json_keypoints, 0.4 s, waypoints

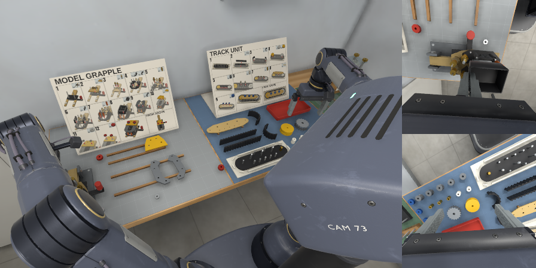R 410 -453 162, 0 0 -100, 34 94 0, 110. L 435 419 137, 0 0 -100, -100 0 0, 2. Base. Camera -43 204 749, 61 -29 -73, -39 -92 4
{"right": {"points": [410.3, -453.8, 281.5, 388.2, -514.5, 161.3, 432.7, -392.4, 161.7]}, "left": {"points": [435.3, 418.5, 256.9, 424.0, 418.7, 136.9, 445.9, 418.6, 136.9]}, "base": [0.0, 0.0, 0.000]}

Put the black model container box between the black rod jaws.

{"right": {"points": [410.0, -453.9, 281.6, 387.9, -514.5, 161.4, 432.5, -392.4, 161.9]}, "left": {"points": [435.5, 416.4, 253.6, 425.3, 416.6, 133.6, 445.3, 416.5, 133.6]}, "base": [-0.1, -0.2, 0.000]}
